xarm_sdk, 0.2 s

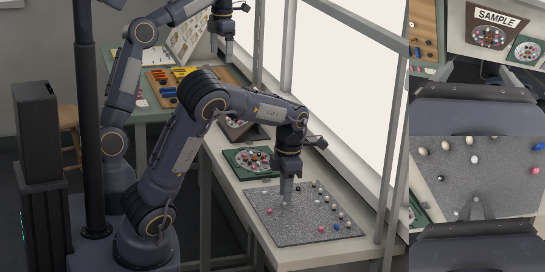R 444 -204 38, 0 0 -100, -23 -97 0, 26. L 491 351 259, 0 0 -100, 0 -100 0, 110. Base. Camera -297 -1476 857, 34 85 -41, 93 -37 1
right.set_servo_cartesian([444.4, -203.5, 37.6, 179.9, 0.1, -13.1])
right.set_gripper_position(203)
left.set_servo_cartesian([491.3, 350.7, 259.1, 180.0, 0.1, 0.0])
left.set_gripper_position(850)
base.move(0.0, 0.0, 0.0)

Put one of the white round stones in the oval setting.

right.set_servo_cartesian([444.9, -202.7, 37.9, 179.8, 0.1, -13.1])
left.set_servo_cartesian([491.2, 350.9, 259.1, 180.0, 0.1, 0.0])
base.move(0.1, 0.0, 0.0)
